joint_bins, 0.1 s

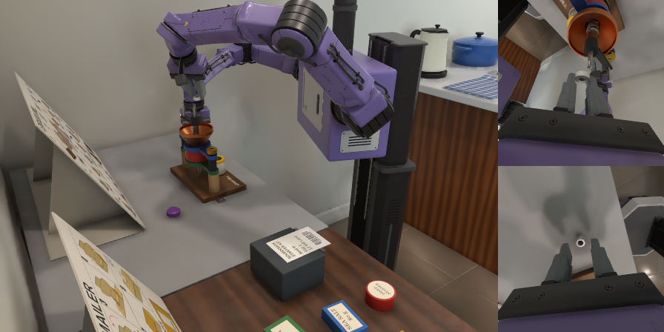R joints 102 56 72 112 -58 -96 -14, 469 -220 48, 0 0 -100, -99 -14 0, 33. L joints 141 19 52 87 12 -85 -48, 461 -12 283, -20 -45 -87, 92 -39 -1, 20. Torso joints 648. Base. Camera 489 1142 613, -13 -89 -44, -99 16 -2

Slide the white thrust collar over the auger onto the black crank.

128 128 128 128 128 128 128 91 127 127 128 127 128 127 129 1 128 128 128 128
